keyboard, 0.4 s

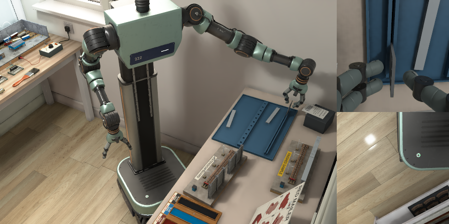R -336 1469 1447, 0 100 0, 89 0 47, 126, tips 0 -75 146, 12 74 147, -12 74 147. L 599 1264 1568, -14 99 8, -85 -16 50, 22, tips 0 20 146, 12 -19 146, -12 -19 146. Base. Camera 2139, -3 64 77, 100 4 0

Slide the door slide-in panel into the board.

L> a1 f5 x1
